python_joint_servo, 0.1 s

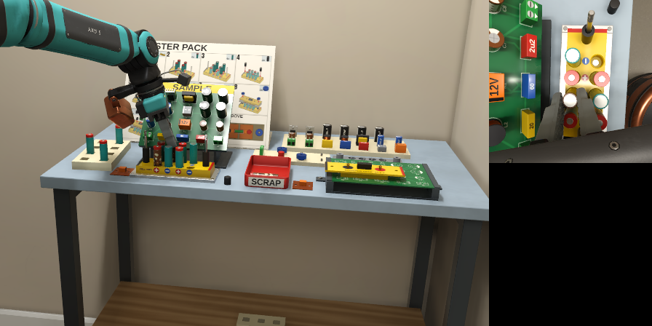R joints 17 -6 111 -19 65 -115, 583 -231 926, 8 -33 -94, -97 -24 0, 17. Camera -696 -525 1312, 94 9 -32, 10 -99 3
arm.servo_j([0.302, -0.102, 1.935, -0.326, 1.142, -2.000])
arm.gripper.move(0.017)

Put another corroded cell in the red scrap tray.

arm.servo_j([0.303, -0.113, 1.872, -0.315, 1.210, -2.026])
arm.gripper.move(0.016)
